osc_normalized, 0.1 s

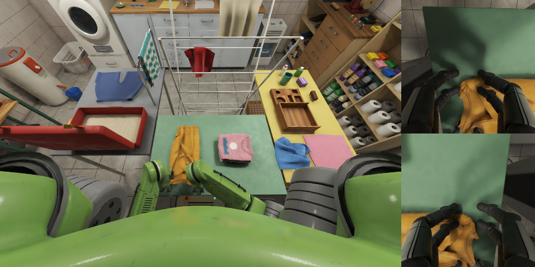R 204 12 835, 1 1 -100, -100 0 -1, 33, tips 19 -25 146, 18 24 146, -18 24 146, -18 -26 145. L 206 175 836, 2 0 -100, 100 0 2, 33, tips 18 24 147, 18 -25 146, -18 -25 146, -18 26 145. Base. Head 0 62. Camera 93 0 1597, 47 0 -88, 0 -100 0

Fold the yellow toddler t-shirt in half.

[0.002, 0.001, -0.001, 0.000, 0.000, 0.000, 0.89, 0.000, 0.016, -0.004, 0.000, -0.018, -0.008, 0.000, -0.018, -0.008, 0.000, 0.023, -0.007, 0.002, 0.001, -0.001, 0.000, 0.000, 0.000, 0.48, 0.000, 0.014, 0.006, 0.000, -0.020, 0.009, 0.000, -0.021, 0.009, 0.000, 0.022, 0.008, 0.000, 0.000, 0.000, 0.000, 0.000]
